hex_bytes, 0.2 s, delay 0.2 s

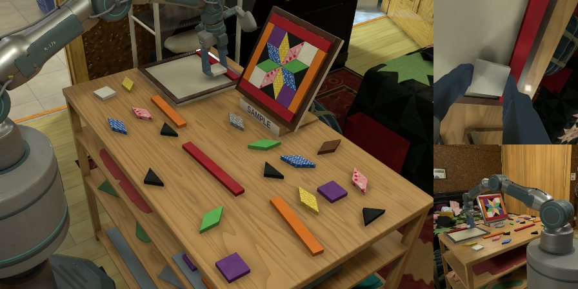R 31 782 1480, 19 98 12, 82 -22 54, 54. Base. Camera 840, 1 61 79, 100 -2 0

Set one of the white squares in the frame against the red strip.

80480280880080080070C800800800
